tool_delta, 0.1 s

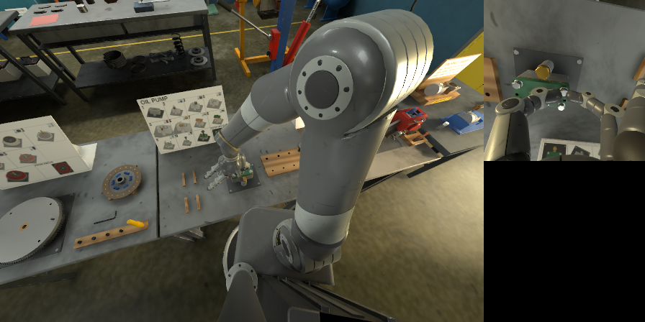R -40 706 331, 0 100 0, -93 0 -36, 6, tips 0 -16 158, 30 124 157, 0 13 160, -30 124 158. Base. Head 8 60. Camera 791, 0 87 50, 100 0 0

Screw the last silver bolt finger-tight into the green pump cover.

R500500500500500500494t500502498i500497502m500495497r500498501 B500500500 E500500
